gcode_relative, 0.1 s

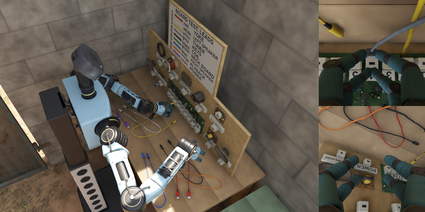R 418 -360 198, 41 24 -88, -50 86 0, 40, tips 18 -28 131, 19 28 131, -19 28 131, -19 -28 131. L 518 41 64, 83 0 -56, 0 100 1, 10, tips 19 12 129, 19 -14 131, -19 -6 132, -19 3 133. Base. Camera -48 -882 1318, 31 59 -75, 88 -47 0

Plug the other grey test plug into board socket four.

T1 G91 G1 X0.0 Y0.0 Z0.0 A0.0 B0.0 C0.0 S40.2
T2 G91 G1 X-0.9 Y0.2 Z0.2 A0.2 B0.1 C0.6 S0.0
T2 M100 (thumb) 0.1 2.7 1.9
T2 M100 (index) 0.0 -2.8 3.0
T2 M100 (middle) 0.0 -2.8 3.9
T2 M100 (ring) 0.0 2.8 4.0
